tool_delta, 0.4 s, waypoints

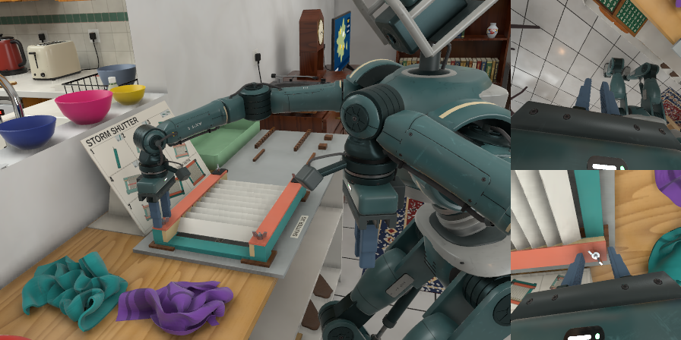R -262 529 975, 0 100 0, -23 0 -97, 43. L 137 363 534, 0 100 0, -1 0 100, 18. Base. Camera 616, -2 39 92, 100 5 0

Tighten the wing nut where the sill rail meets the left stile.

R500500500500500500477 L501500500500500500500 B500500500
